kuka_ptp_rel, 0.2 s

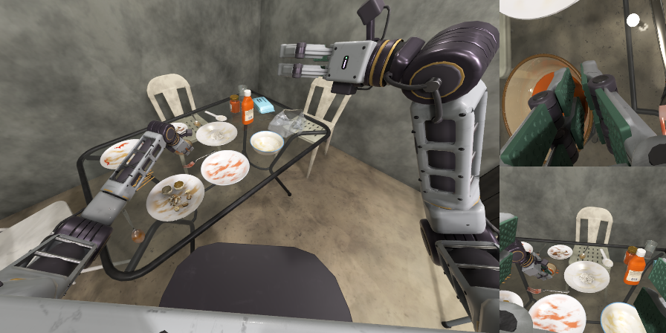R joints 46 35 -16 134 -122 69 29, 531 -75 504, 69 70 -18, 67 -72 -21, 112. L joints 35 34 -23 80 35 -71 155, 753 364 44, 54 -3 -84, -53 -79 -31, 10. Torso joints 250. Camera 106 5 617, 69 4 -72, 6 -100 0

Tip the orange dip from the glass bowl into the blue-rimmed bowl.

L: GRIP(0.0)
